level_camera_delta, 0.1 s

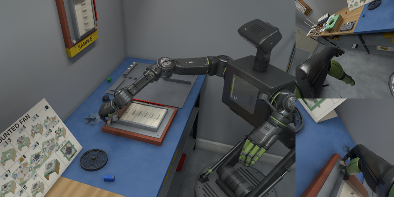R -230 890 1112, 4 95 30, -97 -3 22, 5, tips 16 32 124, 16 60 125, 7 45 62, -10 43 55, -22 42 51. L 366 744 721, 0 100 0, 89 0 46, 96, tips 15 12 123, 21 -106 124, 4 -106 125, -13 -107 122, -28 -104 102. Base. Camera 1744, -2 56 83, 100 3 0

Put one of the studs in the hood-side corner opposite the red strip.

R499503500500500500495t501510497i501491497m500500500r500499501l501500500 L499500500500500500500 B500500500
